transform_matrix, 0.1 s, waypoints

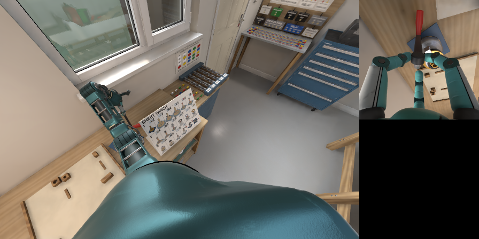R 636 165 258, 0 0 -100, -93 36 0, 35, tips 0 -25 153, 17 10 154, -29 17 153. Base. Camera 98 -24 832, 53 -19 -83, -33 -94 0
matrix: -0.362 -0.932 -0.002 0.636 -0.932 0.362 -0.002 0.165 0.003 0.002 -1.000 0.258; gripper: 0.035; thumb: 0.000 -0.025 0.153; index: 0.017 0.010 0.154; middle: -0.029 0.017 0.153
base: 0.000 0.000 0.000

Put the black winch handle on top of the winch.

matrix: -0.347 -0.938 -0.001 0.636 -0.938 0.347 0.003 0.166 -0.002 0.002 -1.000 0.287; gripper: 0.021; thumb: 0.000 -0.011 0.147; index: 0.002 0.001 0.147
